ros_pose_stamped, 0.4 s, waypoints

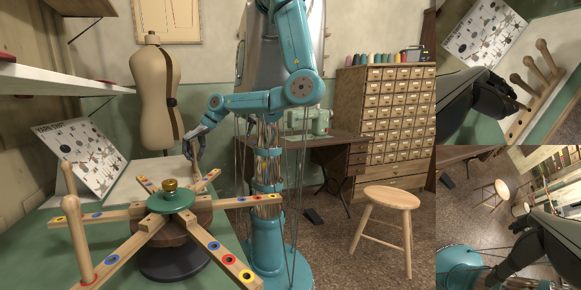R 2 -254 79, 3 28 -96, -100 -4 -4, 96, tips 15 -12 123, 21 106 124, 4 106 125. L 310 153 102, 0 0 -100, -100 4 0, 6, tips 15 -35 124, 23 -56 125, 6 -56 126. Base. Camera 204 900 329, 2 -97 -24, -100 -1 -5
right_pose: {position: {x: 0.0016, y: -0.2541, z: 0.0793}, orientation: {x: -0.715, y: 0.685, z: 0.089, w: 0.112}}
right_gripper: {position: 0.0960}
right_thumb: {thumb_x: 0.0151, thumb_y: -0.0120, thumb_z: 0.1231}
right_index: {index_x: 0.0212, index_y: 0.1056, index_z: 0.1242}
right_middle: {middle_x: 0.0041, middle_y: 0.1063, middle_z: 0.1253}
left_pose: {position: {x: 0.3101, y: 0.1535, z: 0.1016}, orientation: {x: -0.691, y: 0.722, z: 0.000, w: 0.001}}
left_gripper: {position: 0.0060}
left_thumb: {thumb_x: 0.0154, thumb_y: -0.0352, thumb_z: 0.1241}
left_index: {index_x: 0.0234, index_y: -0.0561, index_z: 0.1251}
left_middle: {middle_x: 0.0059, middle_y: -0.0563, middle_z: 0.1255}
base: {forward: 0.0000, left: 0.0000, turn_left: 0.000}

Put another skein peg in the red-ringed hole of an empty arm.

right_pose: {position: {x: 0.0019, y: -0.2538, z: 0.0788}, orientation: {x: -0.715, y: 0.685, z: 0.089, w: 0.112}}
right_thumb: {thumb_x: 0.0150, thumb_y: -0.0120, thumb_z: 0.1231}
left_pose: {position: {x: 0.2988, y: 0.2152, z: 0.1598}, orientation: {x: -0.692, y: 0.721, z: -0.002, w: -0.002}}
left_gripper: {position: 0.0000}
left_thumb: {thumb_x: 0.0154, thumb_y: -0.0452, thumb_z: 0.1211}
left_index: {index_x: 0.0228, index_y: -0.0530, index_z: 0.1237}
left_middle: {middle_x: 0.0059, middle_y: -0.0503, middle_z: 0.1225}
base: {forward: 0.0005, left: -0.0006, turn_left: 0.000}
